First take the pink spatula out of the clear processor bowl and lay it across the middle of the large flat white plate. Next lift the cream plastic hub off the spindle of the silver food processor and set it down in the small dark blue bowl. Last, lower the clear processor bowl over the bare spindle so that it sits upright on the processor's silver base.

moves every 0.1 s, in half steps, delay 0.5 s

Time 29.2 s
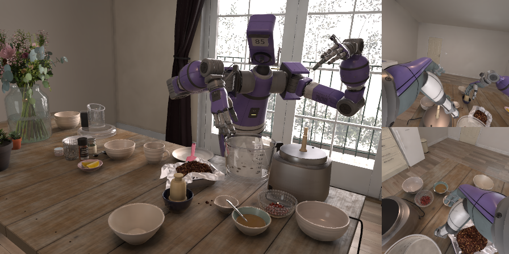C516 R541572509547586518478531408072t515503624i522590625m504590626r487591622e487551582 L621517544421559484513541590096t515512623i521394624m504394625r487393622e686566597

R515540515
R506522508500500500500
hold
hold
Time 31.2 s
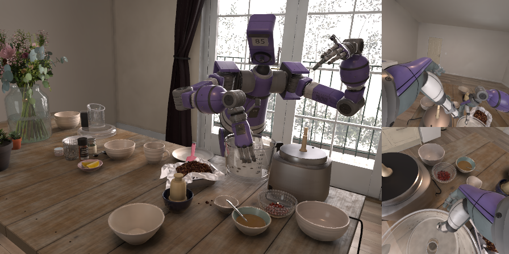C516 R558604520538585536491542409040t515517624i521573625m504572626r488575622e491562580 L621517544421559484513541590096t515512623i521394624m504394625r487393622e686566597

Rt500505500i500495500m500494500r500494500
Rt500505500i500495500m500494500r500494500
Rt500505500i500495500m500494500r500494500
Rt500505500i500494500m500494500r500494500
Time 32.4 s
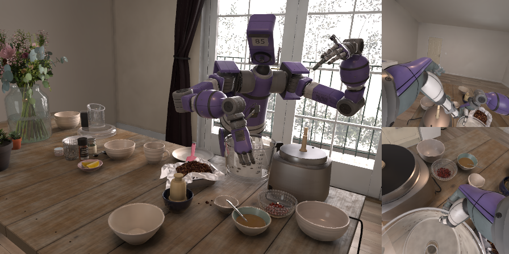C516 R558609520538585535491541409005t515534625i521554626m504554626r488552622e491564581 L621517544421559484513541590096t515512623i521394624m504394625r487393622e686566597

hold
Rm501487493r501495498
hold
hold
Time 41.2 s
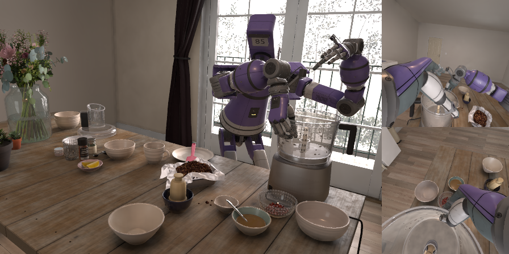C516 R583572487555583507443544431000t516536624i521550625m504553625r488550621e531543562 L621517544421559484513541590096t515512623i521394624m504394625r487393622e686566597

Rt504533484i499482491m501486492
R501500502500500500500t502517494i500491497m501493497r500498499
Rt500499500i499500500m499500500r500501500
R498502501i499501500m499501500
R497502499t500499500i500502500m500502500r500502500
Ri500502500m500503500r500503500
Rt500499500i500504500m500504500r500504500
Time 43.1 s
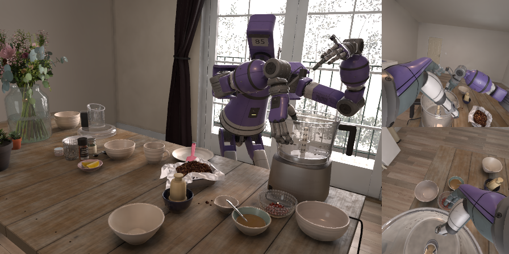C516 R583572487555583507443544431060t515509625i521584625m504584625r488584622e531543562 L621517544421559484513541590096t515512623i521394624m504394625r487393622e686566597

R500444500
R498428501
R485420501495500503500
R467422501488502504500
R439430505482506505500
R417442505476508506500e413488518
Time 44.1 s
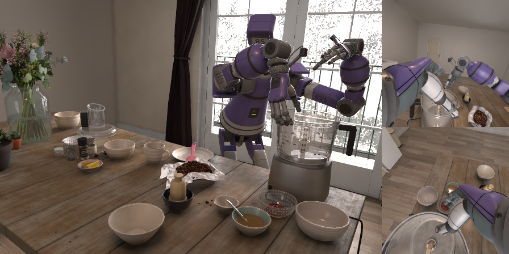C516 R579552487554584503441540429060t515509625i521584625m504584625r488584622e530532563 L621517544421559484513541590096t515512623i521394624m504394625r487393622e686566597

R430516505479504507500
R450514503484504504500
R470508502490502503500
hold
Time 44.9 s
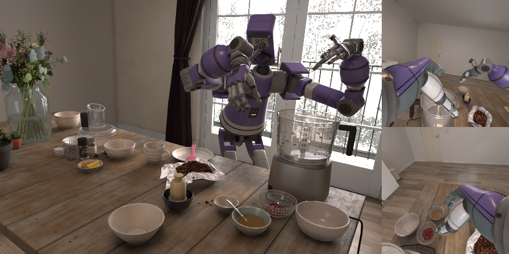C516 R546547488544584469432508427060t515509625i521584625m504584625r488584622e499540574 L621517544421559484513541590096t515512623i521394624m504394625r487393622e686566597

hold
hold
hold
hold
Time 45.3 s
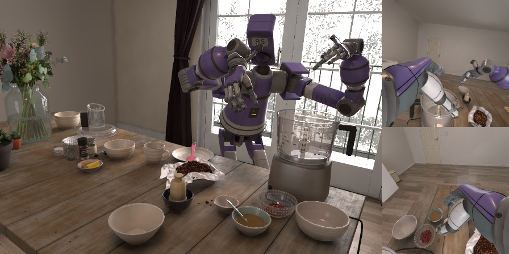C516 R544548489544584468432507427060t515509625i521584625m504584625r488584622e497540575 L621517544421559484513541590096t515512623i521394624m504394625r487393622e686566597

hold
hold
hold
hold
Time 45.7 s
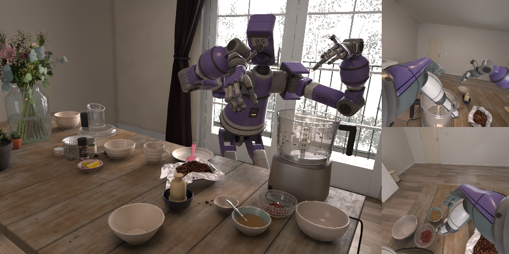C516 R545548489544584468432507427060t515509625i521584625m504584625r488584622e497540575 L621517544421559484513541590096t515512623i521394624m504394625r487393622e686566597

hold
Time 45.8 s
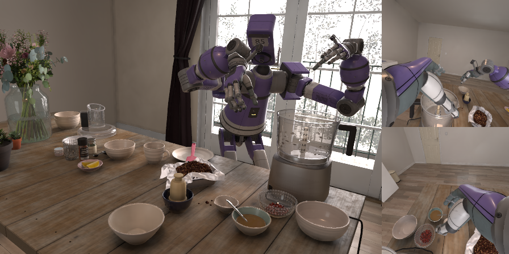C516 R544548489544584468432507427060t515509625i521584625m504584625r488584622e497540575 L621517544421559484513541590096t515512623i521394624m504394625r487393622e686566597

hold
hold
hold
hold
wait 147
done
